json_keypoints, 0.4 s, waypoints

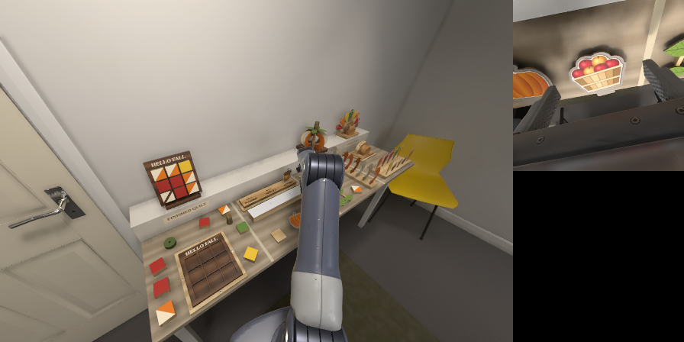R 525 -300 62, -35 -19 -92, 44 -90 2, 108. Base. Camera 26 129 664, 78 -21 -59, -26 -96 0
{"arm": {"points": [566.5, -278.2, 172.1, 497.1, -242.9, 60.6, 553.0, -357.9, 62.8]}, "base": [0.0, 0.0, 0.000]}

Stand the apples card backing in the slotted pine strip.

{"arm": {"points": [568.5, -274.8, 152.8, 479.3, -248.6, 53.6, 537.0, -362.9, 54.2]}, "base": [-0.1, -0.1, 0.000]}
